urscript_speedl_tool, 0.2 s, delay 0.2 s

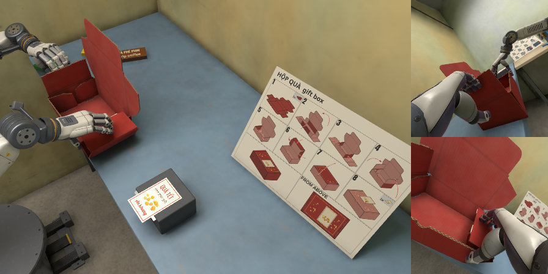R -337 727 636, 17 95 25, 75 -29 59, 89, tips 15 -4 125, 21 99 125, 4 102 125, -12 94 121, -28 95 107. L -494 689 864, 58 67 -47, -51 75 43, 60, tips 15 -9 125, 21 -83 126, 4 -84 125, -13 -84 122, -28 -87 109. Camera 1604, 0 76 65, 100 1 0

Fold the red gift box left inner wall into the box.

speedl(in_tool([0.000, 0.000, 0.000, 0.00, 0.00, 0.00]), a=5) # right
rq_move(65) # right
set_thumb([0.004, 0.009, -0.002]) # right
set_index([0.000, -0.001, -0.006]) # right
set_middle([0.000, 0.000, 0.000]) # right
set_ring([0.000, 0.000, 0.000]) # right
set_little([0.000, 0.000, 0.000]) # right
speedl(in_tool([-0.009, -0.011, 0.095, 0.00, 0.12, 0.11]), a=5) # left
rq_move(94) # left
set_thumb([0.000, 0.000, 0.000]) # left
set_index([0.003, -0.009, 0.000]) # left
set_middle([0.000, 0.000, 0.000]) # left
set_ring([0.000, 0.000, 0.000]) # left
set_little([0.000, 0.000, 0.000]) # left
